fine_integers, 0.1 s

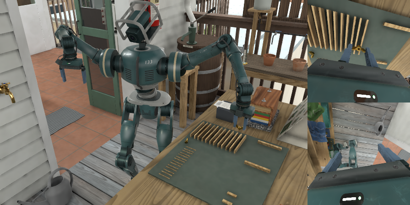R 350 -300 326, 0 0 -100, 0 -100 0, 110. L 331 590 126, 1 0 -100, 41 91 0, 39. Base. Camera 1591 449 920, -85 -21 -47, -23 97 -3
35047,-29966,32638,-31405,-4,4,11000,33146,59030,12611,6587,30603,28,3869,0,0,0

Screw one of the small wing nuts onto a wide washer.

35049,-29971,32643,-31408,-5,-4,11000,28540,61495,14711,7932,30348,112,149,1,0,0
